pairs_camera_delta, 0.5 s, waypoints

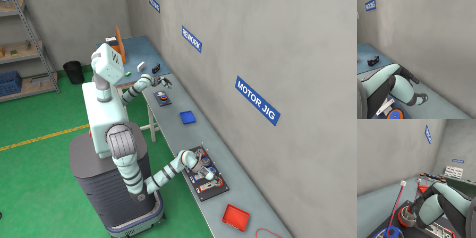R 203 317 1148, 63 49 60, 45 40 -80, 0, tips 18 36 68, 15 37 103, 5 37 62. L -58 -237 1557, 79 50 36, -11 70 -71, 18, tips 13 -18 105, 12 -61 106, 5 -36 62. Base. Camera 1080, 0 -71 -70

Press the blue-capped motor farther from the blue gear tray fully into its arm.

R: position x=-33 y=-43 z=+11 rotation rx=+0.4 ry=-0.6 rz=-0.1 thumb thumb_x=+0 thumb_y=+1 thumb_z=+0 index index_x=+0 index_y=+2 index_z=+1 middle middle_x=+0 middle_y=+0 middle_z=+0 | L: position x=+0 y=+0 z=-1 grip=-1 thumb thumb_x=+0 thumb_y=+0 thumb_z=+0 index index_x=+1 index_y=+0 index_z=+0 middle middle_x=+0 middle_y=+0 middle_z=+0 | base forward=+0 left=+0 turn_left=+0.0
